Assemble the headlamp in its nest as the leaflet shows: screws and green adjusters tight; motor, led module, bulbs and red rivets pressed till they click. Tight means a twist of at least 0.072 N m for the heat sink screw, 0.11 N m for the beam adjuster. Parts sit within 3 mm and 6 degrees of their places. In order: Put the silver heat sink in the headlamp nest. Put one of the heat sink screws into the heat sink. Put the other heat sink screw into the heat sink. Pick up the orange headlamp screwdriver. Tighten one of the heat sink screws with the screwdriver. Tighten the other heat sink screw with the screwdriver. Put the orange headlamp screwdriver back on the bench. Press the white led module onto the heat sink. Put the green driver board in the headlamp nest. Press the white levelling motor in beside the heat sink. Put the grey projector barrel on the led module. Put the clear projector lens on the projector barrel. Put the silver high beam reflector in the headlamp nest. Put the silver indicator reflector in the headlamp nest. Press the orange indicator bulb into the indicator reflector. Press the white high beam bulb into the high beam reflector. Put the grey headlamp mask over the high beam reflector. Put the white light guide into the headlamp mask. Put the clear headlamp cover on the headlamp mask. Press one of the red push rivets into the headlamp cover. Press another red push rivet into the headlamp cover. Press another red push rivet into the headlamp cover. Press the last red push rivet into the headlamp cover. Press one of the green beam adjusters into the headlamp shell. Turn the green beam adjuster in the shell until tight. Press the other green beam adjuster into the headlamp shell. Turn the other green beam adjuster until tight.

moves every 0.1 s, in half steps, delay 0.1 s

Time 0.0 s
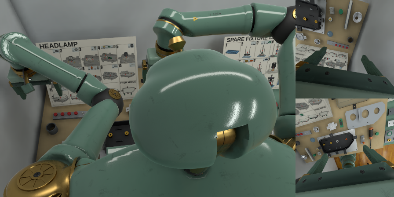C555 R521646370500600499599500514110e591579360 L417660360500600499401500485110e478635338

hold
B499498501
B497492505
L502498499 B494485509
R505498497 B491478514
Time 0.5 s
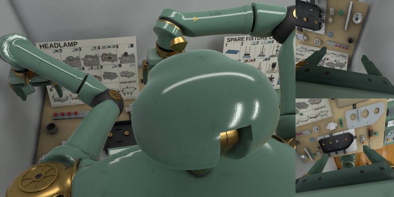C555 R522646369501600499599500515110e592579360 L418661358500600499401500484110e479635337

B488471518
B485464521
B484460524
B483457526
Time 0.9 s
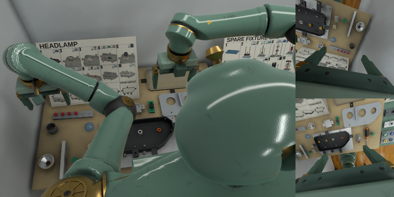C555 R530645365501600499598500521110e600579360 L427660349500600499402500479110e489635332

B482455527
B482454528
B482455527
B483457526
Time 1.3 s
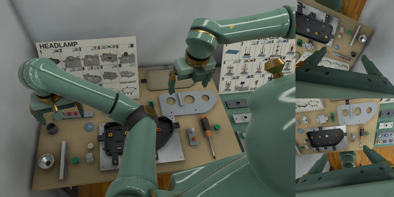C555 R543645361501600499596500529110e613579362 L442660336500600499404500471110e504635324

B485461524
B486466520
B488473516
B491479513
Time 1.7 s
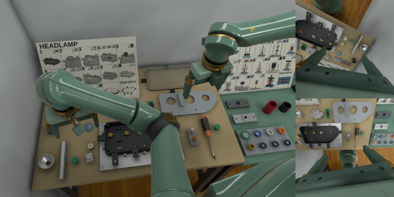C555 R555645358500600499593500536110e625579364 L456660326500600499407500464110e520635318

B495486509
B498494504
hold
R496500499
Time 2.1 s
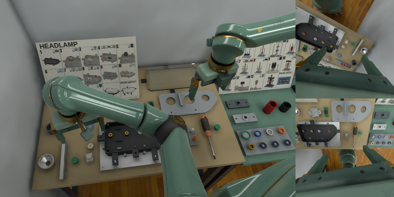C555 R557645358500600499593500537110e627579365 L458660324500600499407500463110e523635317

hold
hold
hold
hold
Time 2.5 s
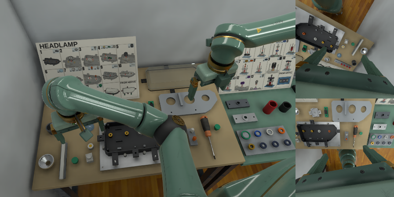C555 R557645358501600499593500537110e627579365 L458660324500600499407500463110e523635317

hold
hold
hold
hold
L497498495496504501500
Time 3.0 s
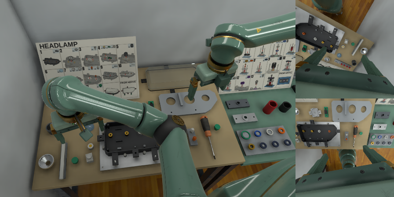C555 R557646358501600499593500537110e627579365 L458660324500600499407500463110e523635317

L494496486490508505500
L490492476481514509500
L485486466471520512500
L479478458464528514500e494516492
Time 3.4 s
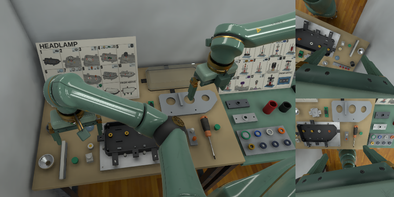C555 R557645358501600499593500537110e627579365 L456659320495599489405492471110e523636317

L475470451454532515500e493522489
L474456446443536516500e493524488
L475440444433540515500e496526486
L476420449423542515500e494528484
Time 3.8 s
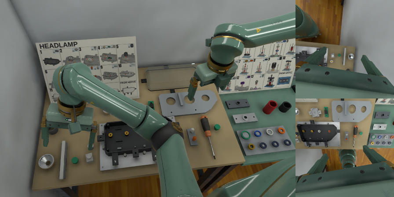C555 R557645358501600499593500537110e627579365 L451651310477587457403476503110e522640315

L482398457411540513500e494532479
L493376473400538512500e494536477
L512360495390532511500e497540474
L535342523377524513500e496542470
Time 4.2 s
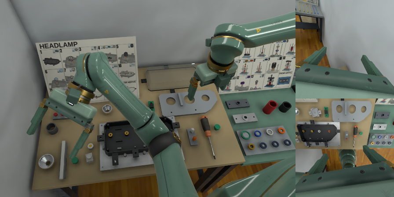C555 R557646358501600499593500537110e627579365 L448623303449531420414489550110e520648310

L570326552368508521500e494544465
L616316580368486542500e484542462
L665318605374468571500e470538462
L703350625388462594500e458532465
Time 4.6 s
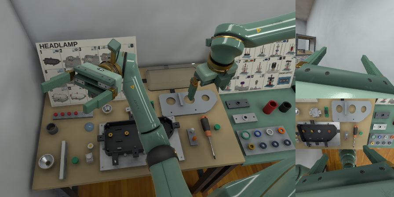C555 R557645358501600499593500537110e627579365 L467588317455450426412513545110e519655304

L720412645400462604500e450526466
L724484667404458605500e446522465
L715556683406452606500e442518464
L691616684414448606500e434506468
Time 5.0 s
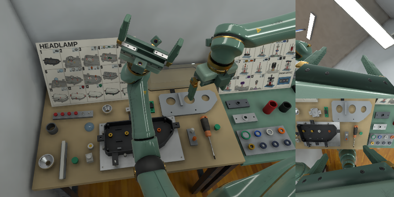C555 R557646358501600499593500537110e627579365 L514575350530406483409467523110e510660298

L654634654440450609500e415474491
L610594600474468607500
L564542552496486597500
L527514529504494585500
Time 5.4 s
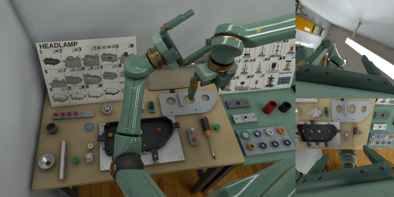C555 R557646358501600499593500537110e627579365 L545597378585454526449416519110e495654297

L495508524506494579500e421376527
L465506525504490576500e425370515
L437500529504484572500e434370503
L414492529501478567500e446378492
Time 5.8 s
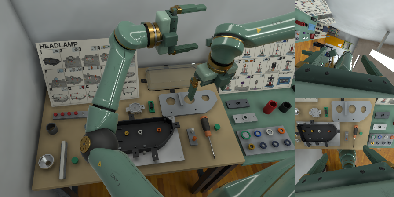C555 R557646358501600499593500537110e627579365 L543599384595506530502401513110e478629303

L394482525501474561500e454386480
L382472519500470554500e459394469
L372460510502468549500e465400464
L368458500500466544500e470406460
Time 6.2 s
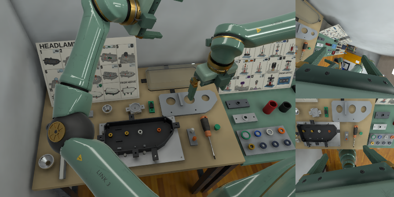C555 R557646358501600499593500537110e627579365 L519595389576544548541410517110e467604299

Re500500500 L378470491489466538500e480418461
L410502479474470530500e493438475
L449542474460474523500e503456488
L483570472450478514500e512470502
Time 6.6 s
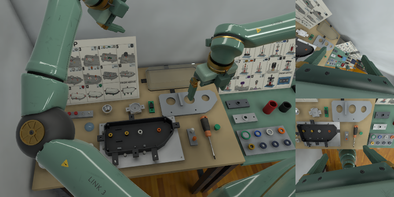C555 R557645358501600499593500537110e627579365 L496593387549567555557427538110e463587292

L500578471449480510500
L505572470453482509500
L505558470460482509500
L502546471467484507500
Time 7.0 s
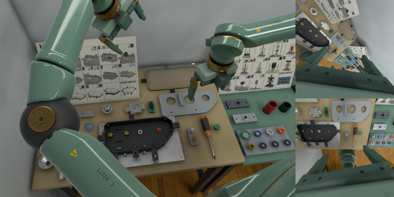C555 R557645358501600499593500537110e627579365 L495610380535588531553454572110e466582294

L501534475475488507500
L499524483482492505500
L499512489489494503500
L501504496
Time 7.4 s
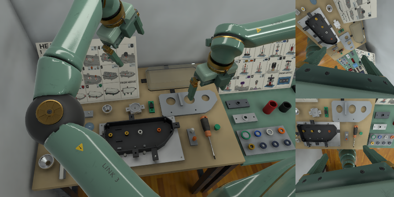C555 R557645358501600499593500537110e627579365 L495616376530593520549466581110e467582295

hold
L501500498
hold
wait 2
L502502499
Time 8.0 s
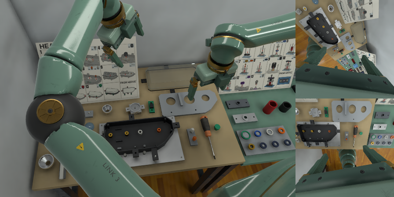C555 R557646358501600499593500537110e627579365 L495616376530593520548467581110e468582295

R501498498e500502500 L500508500e502502501
Re500506500 L500512500e499508502
Re502508501 L500514500e498516501
Re502506501 L500516500e498518501
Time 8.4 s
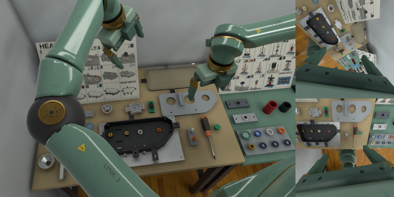C555 R557645358500600499593500537110e627579365 L495618376530593520549468581110e467583295

R502498499e502508501 L501520498e497522503
Re502510501 L501522498e495526503
Re502512501 L501528498e495530503
Re500514500 L500530500e495532503
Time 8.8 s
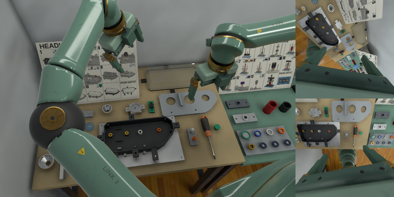C555 R557645358500600499593500537110e628581365 L495624376530593520549468581110e466588296

Re500514500 L500530500e494534505
R501498498e500516500 L501534498e493536504
Re500518500 L501536498e493538504
Re500520500 L500538500498500499500e492542506
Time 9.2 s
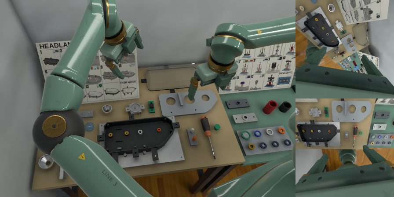C555 R557645358500600499593500537110e628585365 L495631376530593520549468581110e465595296

Re500518500 L500540500e492544506
Re500516500 L502542501e489542503
Re500516500 L501544498e489540501
R501498496e500518500 L501542498e489540501
